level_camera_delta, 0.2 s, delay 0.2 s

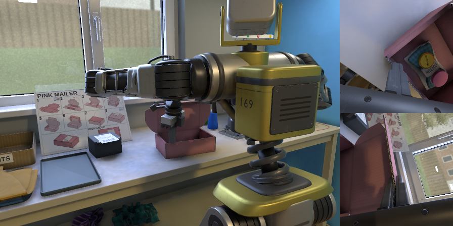R 124 201 1138, -90 9 43, -4 -99 12, 2. L 2 338 993, -6 98 17, 53 -12 84, 0. Base. Camera 420, 0 22 98, 100 2 0

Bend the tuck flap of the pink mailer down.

R497516503546501515501 L499507499499499500501 B500500500
